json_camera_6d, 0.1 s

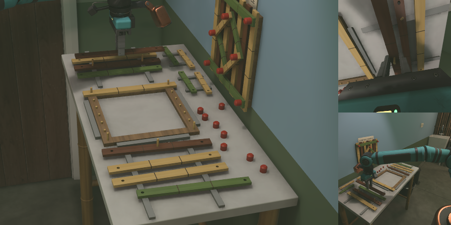R -157 -202 1805, -4 85 52, -28 -51 81, 25. Camera 853, 4 -85 -52
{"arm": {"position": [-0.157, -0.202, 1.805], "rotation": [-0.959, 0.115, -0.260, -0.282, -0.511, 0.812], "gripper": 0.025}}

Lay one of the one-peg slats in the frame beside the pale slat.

{"arm": {"position": [-0.136, -0.167, 1.748], "rotation": [-0.959, 0.117, -0.259, -0.282, -0.508, 0.814], "gripper": 0.000}}
